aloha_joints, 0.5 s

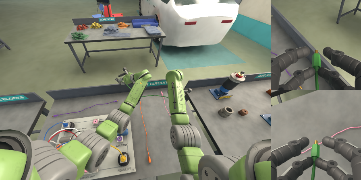R joints 1 -10 79 40 33 -142 -124, 510 -293 207, -5 -35 -93, -99 15 0, 19, tips 19 -17 147, 18 18 147, -18 6 144, -18 -12 147. L joints -26 30 19 57 -19 -118 -156, 671 149 266, 41 75 -52, 87 -49 -1, 19, tips 18 18 147, 18 -17 146, -18 -8 146, -18 11 147. Torso joints 770. Base. Camera 111 1 831, 63 2 -78, 3 -100 0
[-0.452, 0.528, 0.334, 0.993, -0.332, -2.061, -2.719, 0.15, 0.018, 0.018, 0.147, 0.018, -0.017, 0.146, -0.018, -0.008, 0.146, -0.018, 0.011, 0.147, 0.014, -0.182, 1.379, 0.693, 0.576, -2.471, -2.172, 0.15, 0.019, -0.017, 0.147, 0.018, 0.018, 0.147, -0.018, 0.006, 0.144, -0.018, -0.012, 0.147, 0.770, 0.000, 0.000, 0.000]

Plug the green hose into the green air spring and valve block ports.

[-0.447, 0.511, 0.344, 1.013, -0.329, -2.062, -2.729, 0.15, 0.018, 0.018, 0.146, 0.018, -0.017, 0.146, -0.018, 0.014, 0.133, -0.018, -0.007, 0.138, 0.003, -0.194, 1.393, 0.694, 0.579, -2.481, -2.157, 0.15, 0.019, -0.017, 0.147, 0.018, 0.018, 0.147, -0.018, -0.010, 0.135, -0.018, 0.001, 0.142, 0.770, -0.023, 0.061, 0.007]
